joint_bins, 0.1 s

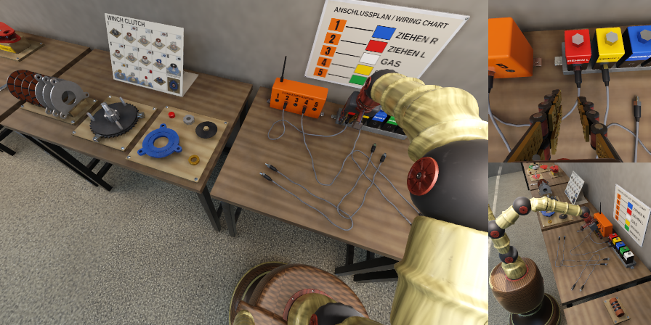R joints -5 -2 53 66 -1 37 4, 733 55 122, 44 2 -90, 4 -100 -1, 25. Torso joints 83. Base. Camera 40 218 740, 48 20 -85, 38 -93 0

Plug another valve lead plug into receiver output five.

136 127 128 130 133 128 118 48 128 128 128 128
